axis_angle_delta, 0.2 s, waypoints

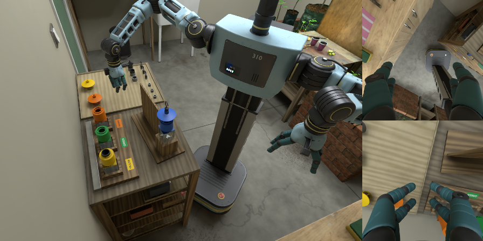R 274 -555 986, 1 0 -100, 40 92 1, 26, tips 18 -21 131, 19 21 131, -19 22 131, -19 -22 131. L 341 277 1153, 0 0 -100, 0 -100 0, 112, tips 19 66 131, 19 -66 131, -19 -66 131, -19 66 131. Base. Camera 865 159 1708, -59 -33 -74, -54 84 5

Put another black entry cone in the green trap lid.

right position: -9.8 -6.1 -2.7; rotation: -0.15 0.08 0.99 1.8; gripper: 2.7; thumb: 0.0 -0.1 0.0; index: 0.0 0.0 0.0; middle: 0.0 -0.1 0.0; ring: 0.0 0.0 0.0
left position: 0.0 0.0 0.0
base: 0.0 0.0 0.0
